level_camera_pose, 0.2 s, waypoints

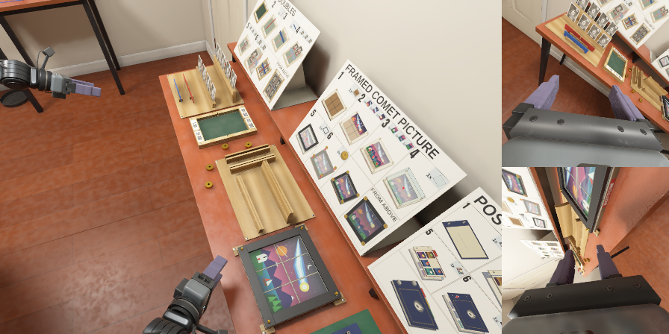R -84 725 262, 38 44 81, -28 89 -35, 42. L -539 635 847, 76 53 38, 60 -34 -72, 94. Base. Camera 807, 0 78 62, 100 1 0
R479681316538544581472589465042 L365659462576553538560466428094 B500500500

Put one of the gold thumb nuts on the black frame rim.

R458684329523576561470565430042
